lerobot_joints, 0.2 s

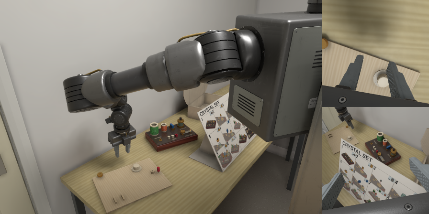R joints 53 52 -38 123 -63 5 -111, 494 -161 401, 25 80 -54, 97 -21 14, 110. L joints 58 59 -86 91 -59 -24 -45, 483 462 85, 17 6 -98, 34 -94 0, 41. Torso joints 892. Base. Camera -420 532 709, 87 -25 -42, -29 -96 -3
{"right_j1.pos": 53.0, "right_j2.pos": 51.8, "right_j3.pos": -37.6, "right_j4.pos": 122.7, "right_j5.pos": -63.5, "right_j6.pos": 4.6, "right_j7.pos": -111.2, "right_grip.pos": 100, "left_j1.pos": 58.0, "left_j2.pos": 59.2, "left_j3.pos": -85.8, "left_j4.pos": 91.0, "left_j5.pos": -58.6, "left_j6.pos": -23.6, "left_j7.pos": -45.1, "left_grip.pos": 37, "t1.pos": 891.8, "forward.pos": 0.0, "left.pos": 0.0, "turn_left.pos": 0.0}

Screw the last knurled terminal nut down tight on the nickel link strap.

{"right_j1.pos": 53.0, "right_j2.pos": 51.8, "right_j3.pos": -37.7, "right_j4.pos": 122.6, "right_j5.pos": -63.5, "right_j6.pos": 4.6, "right_j7.pos": -111.2, "right_grip.pos": 100, "left_j1.pos": 56.7, "left_j2.pos": 60.3, "left_j3.pos": -84.7, "left_j4.pos": 86.8, "left_j5.pos": -59.2, "left_j6.pos": -21.0, "left_j7.pos": -40.0, "left_grip.pos": 37, "t1.pos": 891.8, "forward.pos": 0.0, "left.pos": 0.0, "turn_left.pos": 0.0}
